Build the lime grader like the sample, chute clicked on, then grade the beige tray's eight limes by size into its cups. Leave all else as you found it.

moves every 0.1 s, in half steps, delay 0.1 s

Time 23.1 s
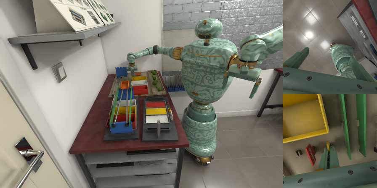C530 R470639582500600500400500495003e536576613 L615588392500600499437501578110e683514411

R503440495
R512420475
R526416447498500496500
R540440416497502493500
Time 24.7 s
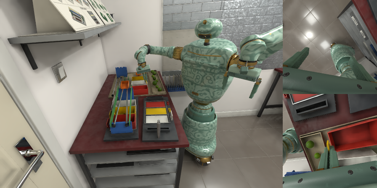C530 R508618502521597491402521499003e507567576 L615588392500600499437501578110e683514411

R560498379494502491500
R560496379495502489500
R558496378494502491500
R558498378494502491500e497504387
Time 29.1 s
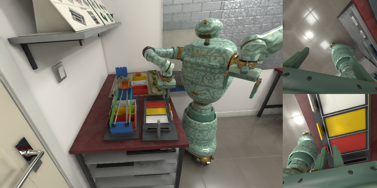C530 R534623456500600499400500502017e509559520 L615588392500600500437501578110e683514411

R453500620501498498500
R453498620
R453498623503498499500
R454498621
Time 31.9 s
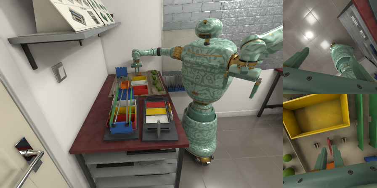C530 R483634583500600500400500496017e546583618 L615588392500600499437501578110e683513411

R500538500
R502522501
hold
hold
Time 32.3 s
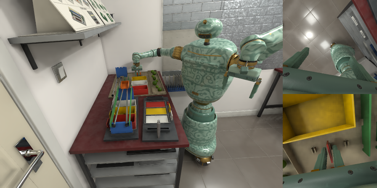C530 R483639583500600500400500496017e546584618 L615588392500600499437501578110e683513411

R500498500500500500483
hold
hold
hold
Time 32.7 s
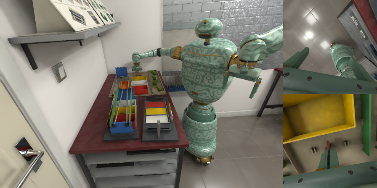C530 R483639583500600500400500496003e546584618 L615588392500600499437501578110e683513411

hold
hold
R500470500
R503438495e496492499
R513420473498500499500e492492497
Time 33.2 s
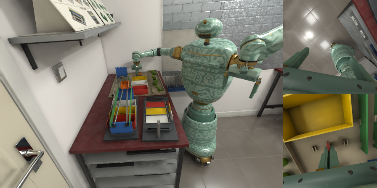C530 R483633583500600500400500496003e546583618 L615588392500600499437501578110e683514411

R526416443496500495500
R540442411497500491500
R553478389496502488500
R557496379496502488500e454490471
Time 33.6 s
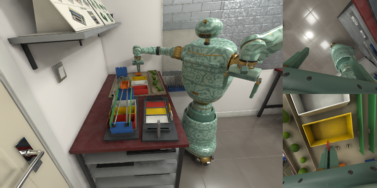C530 R491621565505600498400505497003e540579615 L615588392500600499437501578110e683513411

R558500378493502488500
R558500375493502488500
R560500376493502488500
R560502376493502488500
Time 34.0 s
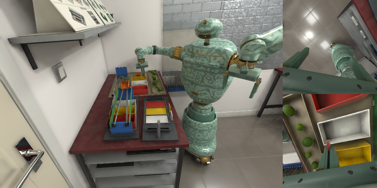C530 R503621538513599495401513497003e527573606 L615588392500600499437501578110e683514411

R560502376493504488500
R558500378493504488500e437454419
R560500376492502487500e443460406
R557500377492502487500e448466398
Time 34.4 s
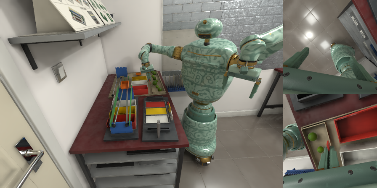C530 R516621511521597491402521499003e513563588 L615588392500600499437501578110e683513411

R558502375493504488500
R558502378493504488500
R560502376493502488500
R558500375493502488500
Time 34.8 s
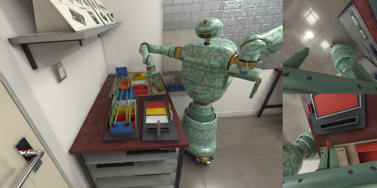C530 R529622484529595488404529499003e504560562 L615588392500600499437501578110e683513411

R557502377493504488500
R552510388493504488500
R545520405494502491500e505514407
R530536438e504520440
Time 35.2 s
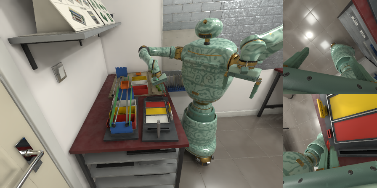C530 R540624459536592484407537500003e503563538 L615588392500600499437501578110e683513411

R513544473e501530474
R503530492498502499500e501518488
R501510498
hold
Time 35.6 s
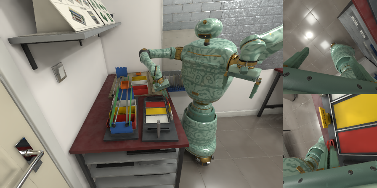C530 R542630455537591483407538500003e504567534 L615588392500600499437501578110e683514411

hold
R499508502
R499516502
R500516500
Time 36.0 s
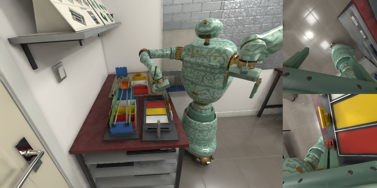C530 R541632455537591483407538500003e503568534 L615588392500600499437501578110e683514411

R500510500
R497506501
R497502501499500502500
R501500503500500514500
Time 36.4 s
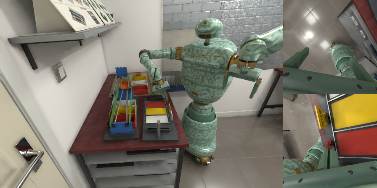C530 R541634455537591483407538500003e503569534 L615588392500600499437501578110e683514411

R505500503503502528500
R505504503506502533500
R506504502509502533500
R506506499513502531500
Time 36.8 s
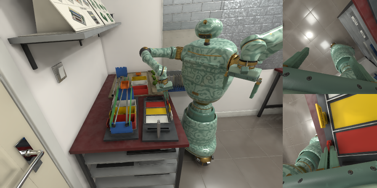C530 R543634455512599487401512502003e506561527 L615588392500600499437501578110e683514411

R504510498519502525500
R502510497520500516500
R502510497516500508500
hold
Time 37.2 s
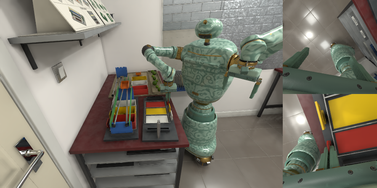C530 R543637455501600500400501504003e511557516 L615588392500600499437501578110e683514411

R500500500502500501500
hold
hold
R500500500500500500511
hold
